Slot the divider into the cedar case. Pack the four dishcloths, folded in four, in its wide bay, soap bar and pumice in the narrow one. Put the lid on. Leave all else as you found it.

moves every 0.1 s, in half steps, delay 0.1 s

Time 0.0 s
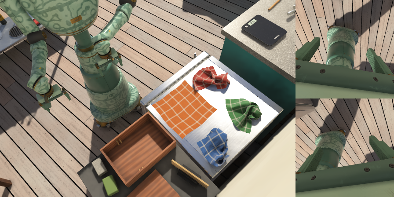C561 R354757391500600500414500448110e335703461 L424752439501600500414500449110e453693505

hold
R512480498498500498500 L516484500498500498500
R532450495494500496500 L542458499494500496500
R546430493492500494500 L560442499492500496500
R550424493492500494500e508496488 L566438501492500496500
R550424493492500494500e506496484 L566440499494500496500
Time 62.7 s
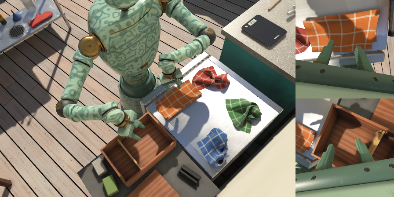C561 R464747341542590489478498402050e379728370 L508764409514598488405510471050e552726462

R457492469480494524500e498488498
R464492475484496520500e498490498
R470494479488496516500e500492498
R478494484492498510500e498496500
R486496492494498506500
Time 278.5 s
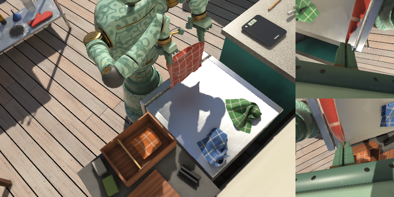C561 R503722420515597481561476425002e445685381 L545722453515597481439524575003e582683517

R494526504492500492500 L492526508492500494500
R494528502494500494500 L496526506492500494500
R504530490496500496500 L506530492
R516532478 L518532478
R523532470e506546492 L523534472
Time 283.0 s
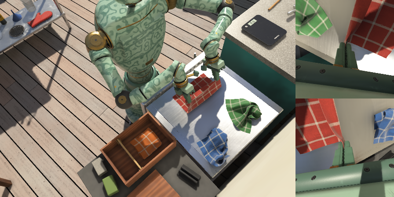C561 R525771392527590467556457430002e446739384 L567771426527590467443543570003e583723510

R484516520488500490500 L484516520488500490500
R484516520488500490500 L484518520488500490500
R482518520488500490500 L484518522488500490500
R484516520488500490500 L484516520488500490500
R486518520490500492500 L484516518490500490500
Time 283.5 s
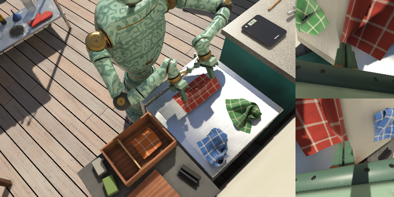C561 R521775398535583457552444435002e442745385 L563775432535583457447555564003e583727516

R486518518490500492500 L486518518490500492500
R486518516490500492500 L488520516490500492500
R488518516490500492500 L488520516490500492500
R488520516490500492500 L486518516490500492500
R486518516492500492500 L486518518492500492500
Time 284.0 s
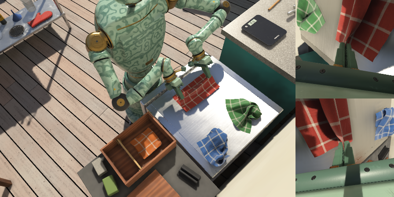C561 R518780403541576449548435441002e439751387 L559780436541576449452565558003e582733520

R486516514494500494500 L488516516494500494500
R488516514 L488516514
R488516514498500498500 L488516516498500498500
R490516516 L488514514
R494508510 L492508508
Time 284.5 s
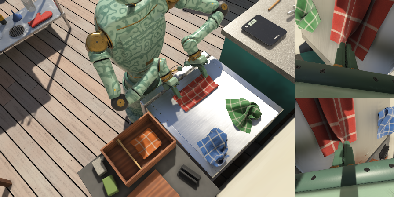C561 R514785407545571446545430445002e436755389 L556785440544571445455570555003e580738523

hold
L500500502
hold
R498500500
R498502500498502500500 L496502508
R498504500 L494506512498500498500
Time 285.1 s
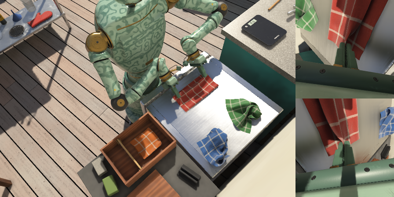C561 R514786408545571446544430445002e436756390 L555786442544571445455570555003e580738524

R498502502498500500500 L496504510
hold
hold
hold
hold
R500498500500500500514 L500498500502500500513
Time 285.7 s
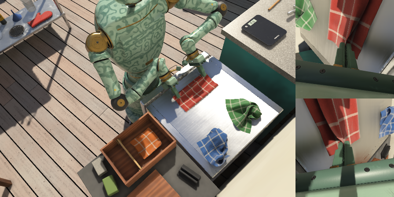C561 R513787408544571445544429445002e436756390 L555787443545570445455571554003e580739525

R498496500 L498498500
R492490506502500502500 L494492506506500504500
R486484516506500506500 L486484516510500508500
R479474526512500510500 L480472524518500516500
R475466530516500512507e510506510 L479464526524500520507
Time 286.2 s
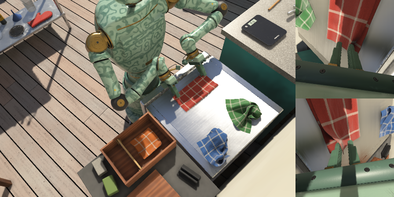C561 R512785409543573446546431444016e436757391 L553785445543574448454567558016e580738524

R482458524516504510500e520486498 L484458518526506516500
R492454512516508506507e530458481 L496456506526512512508
R494454506516510504500e531436465 L502456498524514510500
R494458506514510504500e531426461 L502458496522512508500
R496474504508506504500e520448476 L500472498514508506500
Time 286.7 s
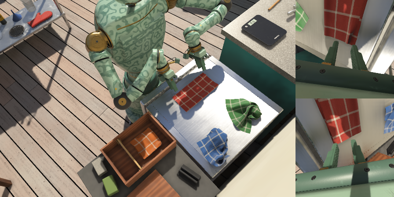C561 R508774414536583456547444432030e441750388 L551775448529589464451546574031e584727521

L500488500
hold
hold
hold
hold
R500500500
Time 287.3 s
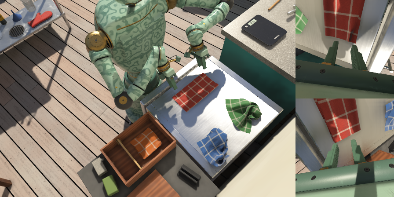C561 R508771415533585458546447429030e444744385 L551771448526591469452540578031e584724519

hold
hold
hold
R502496504506512496505e508480492 L504494490506512500504
R504494508512522492510e516460488 L508490480512524500510
R504494508514526492500e518452486 L512490476514528502500
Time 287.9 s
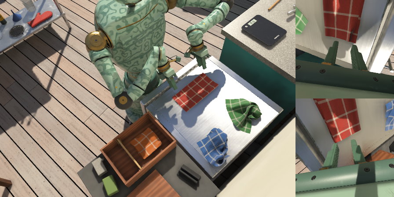C561 R508771415533585459543447427032e445742385 L551771447525592469455539580031e584724519

R502494510514528492505e518456490 L512490476514528502504
R502494510514528492500e516466494 L512490476514530502500
R504492510514526492505e512478498 L512488476514530502506
R504494508514526492500e510486500 L512490476514528502500
R504492508514526492505e510488502 L512490478514528500504
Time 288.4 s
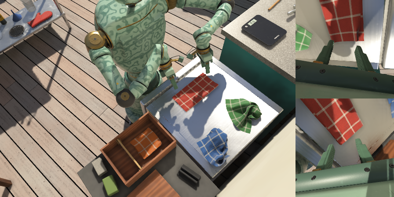C561 R509769417530587461519455413050e449732383 L554768440516596477478526594051e584722514

R504492510514526492500 L512488478514528500500
R504494510512526490505 L512488478514528502505
R504494510512528490500 L514488476514528502500
R506494510514528492500 L512490476512528500500
R510498512512528492500 L499498472510530500500
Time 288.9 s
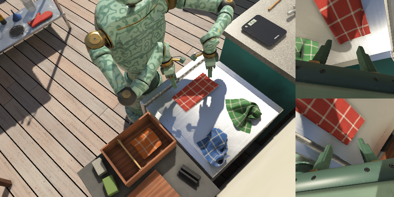C561 R510768420528589465492465407060e451729383 L558765434510599487504513599060e583720506

R516504514512530490500 L487504468506534502500
R520506514510530488500e518506514 L483506466506534502500
R522506514510530488500e518508516 L483508466506534502500
R522506514510532488500e518504516 L481508464504534502500
R520506514510532490500 L483506466504534502500
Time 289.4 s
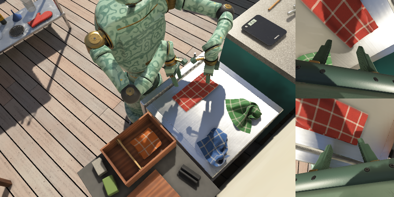C561 R515769423527590466463477410060e456728385 L556766425505600493534505594060e580721496

R520508514510530490500 L483506466506534502500
R520508514512530488500 L483508466506534502500
R520506514512530488500 L483508464504534502500
R520506514510530488500 L481506466504534502500
R522506516510532490500 L483506466504534500500
